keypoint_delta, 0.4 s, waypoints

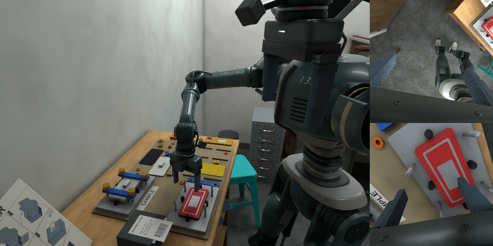R -12 556 750, -1 100 -1, 82 0 -57, 82. L 155 124 360, 0 100 0, -18 0 98, 110. Base. Camera 649, -1 39 92, 100 3 0

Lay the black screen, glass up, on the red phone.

R459488595557501539443498459 L500500500 B500500500
